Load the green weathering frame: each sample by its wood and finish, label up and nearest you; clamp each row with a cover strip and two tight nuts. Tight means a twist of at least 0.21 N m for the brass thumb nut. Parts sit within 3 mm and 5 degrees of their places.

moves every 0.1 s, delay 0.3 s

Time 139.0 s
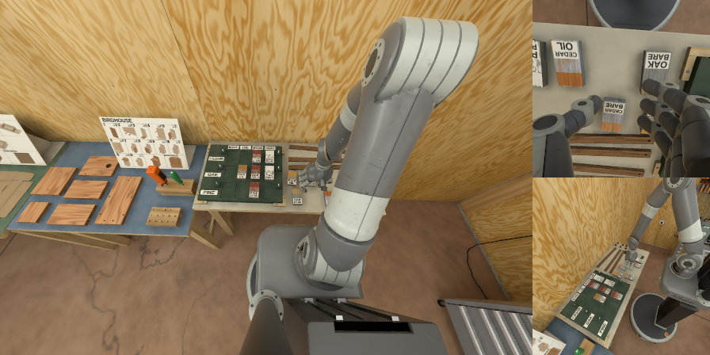C560 R564696350499600500400499503054t500460676i530538678m500538678r470537678e556536313

R527515490
R515516494
R506514498
R501509500
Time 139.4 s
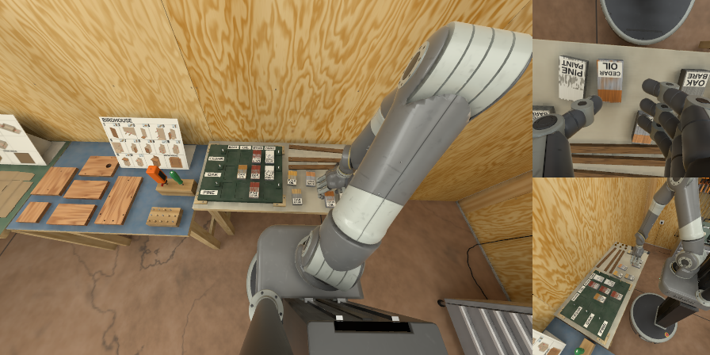C560 R583701343499600500400499503054t500460676i530538678m500538678r470537678e568539312

hold
R500500500
hold
hold
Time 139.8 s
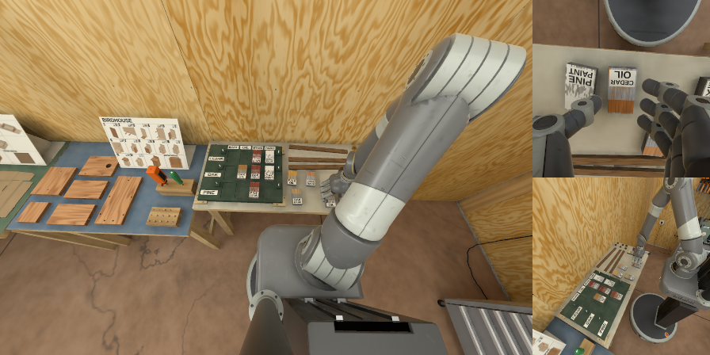C560 R585705342500600500400500503054t500460676i530538678m500538678r470537678e570542315

R500505500
R500510500
R500513500
R500514500
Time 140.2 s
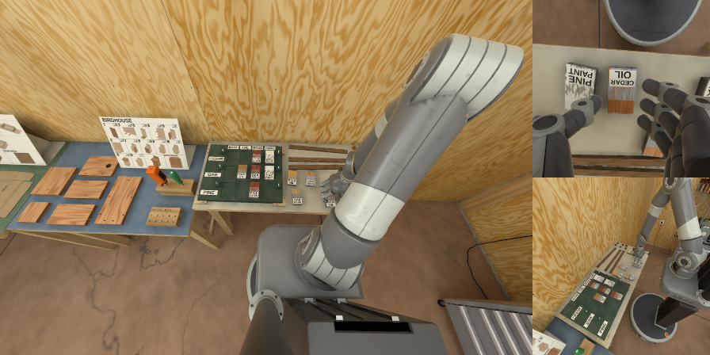C560 R585705342500600500400500503054t500460676i530538678m500538678r470537678e571542316

R499511500
R499508500
R499506500
R498506500
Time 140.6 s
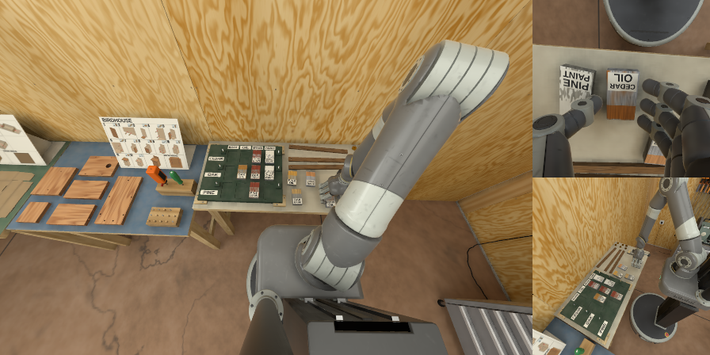C560 R585711342500600500400500503054t500460676i530538678m500538678r470537678e573546320

R497506500
R497505500
R498503500
hold
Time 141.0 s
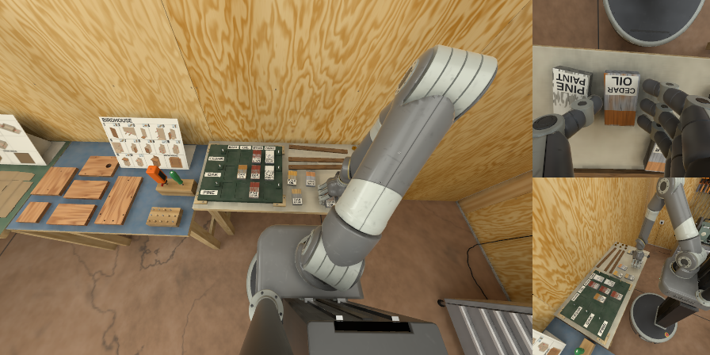C560 R584714342500600500400500503054t500460676i530538678m500538678r470537678e574548322

hold
Rt500504500i500496500m500496500r500496500
Rt500505500i500495500m500495500r500495500
Ri500495500
Ri500499500m500499500r500499500
